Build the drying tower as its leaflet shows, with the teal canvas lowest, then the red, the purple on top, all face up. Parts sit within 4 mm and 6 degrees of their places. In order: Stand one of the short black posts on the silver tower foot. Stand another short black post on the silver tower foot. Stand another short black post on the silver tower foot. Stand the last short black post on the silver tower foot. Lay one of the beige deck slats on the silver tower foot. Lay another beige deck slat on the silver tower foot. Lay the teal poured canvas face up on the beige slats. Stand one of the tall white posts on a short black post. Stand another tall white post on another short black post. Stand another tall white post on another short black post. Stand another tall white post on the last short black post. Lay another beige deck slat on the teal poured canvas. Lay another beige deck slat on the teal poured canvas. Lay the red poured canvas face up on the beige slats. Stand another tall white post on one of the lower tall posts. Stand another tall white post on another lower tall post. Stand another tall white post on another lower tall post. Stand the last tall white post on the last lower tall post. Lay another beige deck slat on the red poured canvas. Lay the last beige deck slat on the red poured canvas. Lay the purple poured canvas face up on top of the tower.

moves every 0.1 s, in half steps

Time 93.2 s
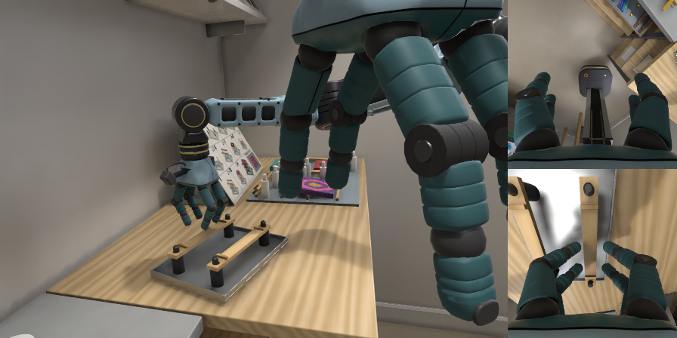C515 R468567423499600501415499553029t518477631i519522631m481522631r481477631e544515441 L515514295500600500466500594112t519566631i519434631m481434631r481566631e575474251

hold
hold
hold
R504498499t500497501i500504501m500504501r500496501
Rt500478503i500522503m500522503r500478503
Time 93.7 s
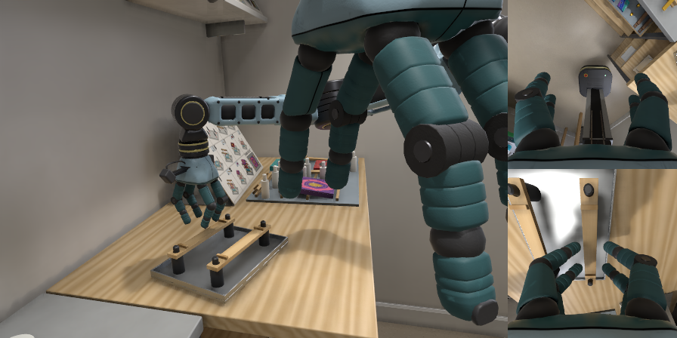C515 R468567423500600501415499553033t518475632i519524631m481524631r481475631e543515440 L515514295500600500466500594112t519566631i519434631m481434631r481566631e575474251

Rt500453497i500545498m500545498r500455498
Rt500443487i500561486m500561486r500440486
Rt500452480i500553479m500554479r500447479
Rt500471483i500534481r500466481
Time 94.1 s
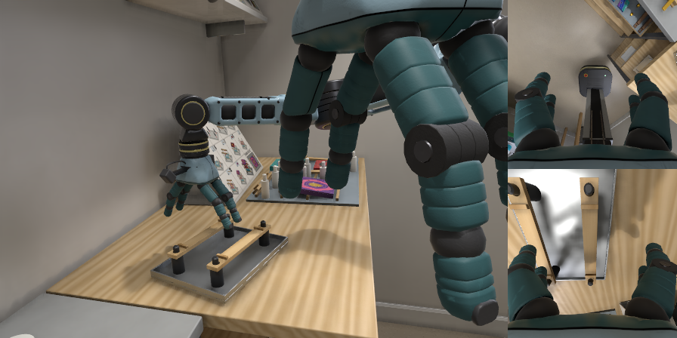C515 R468567423500600501415499553112t518414619i519584621m481585621r481416621e544514441 L515514295500600500466500594112t519566631i519434631m481434631r481566631e575474251

hold
hold
hold
R507476507t500501501i500498501m500498501r500503502
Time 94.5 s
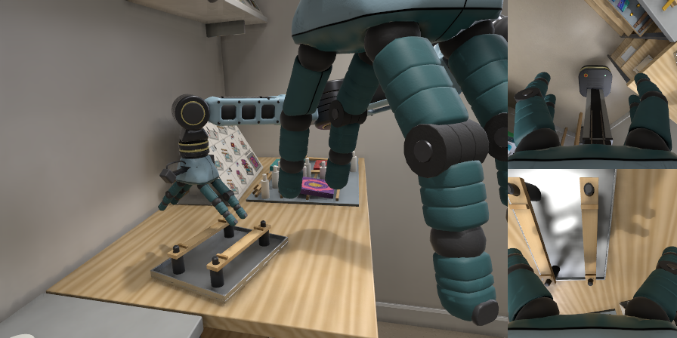C515 R468567424500600501415499553112t518406613i519594613m481594613r481407614e544514441 L515514295500600500466500594112t519566631i519434631m481434631r481566631e575474251

R516454518t500504504i500493506m500493506r500508507
R537442555500496500500t500502501i500498502m500497502r500503502
R560448592500492500500t500505503i500494505m500493505r500507505
R580464627499488498500t500509505i500490506m500491505r500509505
